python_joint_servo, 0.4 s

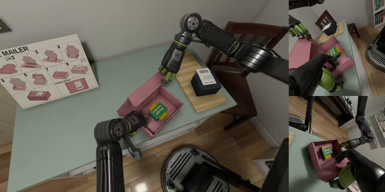R joints 64 25 -45 73 88 -94 -89, 547 -115 990, 30 8 -95, -51 85 -9, 63, tips 13 8 124, 24 86 125, 8 85 126, -10 40 66, -21 39 60. L joints 50 38 -51 89 86 -78 -54, 473 141 888, 2 4 -100, 1 100 4, 52, tips 15 -14 124, 24 -81 126, 6 -80 125, -10 -40 66, -21 -39 60. Torso joints 450. Base. Camera 344 233 1471, 35 -35 -87, -71 -71 0
right.servo_j([1.116, 0.444, -0.786, 1.270, 1.530, -1.638, -1.556])
right.gripper.move(0.063)
right.move_thumb(0.013, 0.008, 0.124)
right.move_index(0.024, 0.086, 0.125)
right.move_middle(0.008, 0.085, 0.126)
right.move_ring(-0.010, 0.040, 0.066)
right.move_little(-0.021, 0.039, 0.060)
left.servo_j([0.865, 0.660, -0.887, 1.554, 1.497, -1.353, -0.944])
left.gripper.move(0.052)
left.move_thumb(0.015, -0.014, 0.124)
left.move_index(0.024, -0.081, 0.126)
left.move_middle(0.006, -0.080, 0.125)
left.move_ring(-0.010, -0.040, 0.066)
left.move_little(-0.021, -0.039, 0.060)
torso.move(0.450)
base.move(0.000, 0.000, 0.000)

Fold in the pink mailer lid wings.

right.servo_j([1.097, 0.455, -0.792, 1.355, 1.438, -1.568, -1.212])
right.gripper.move(0.061)
right.move_thumb(0.017, 0.008, 0.125)
right.move_middle(0.006, 0.083, 0.125)
right.move_ring(-0.010, 0.041, 0.065)
right.move_little(-0.022, 0.039, 0.060)
left.servo_j([0.862, 0.647, -0.911, 1.532, 1.466, -1.355, -0.937])
left.gripper.move(0.060)
left.move_index(0.024, -0.081, 0.125)
left.move_middle(0.004, -0.097, 0.129)
left.move_ring(-0.010, -0.040, 0.065)
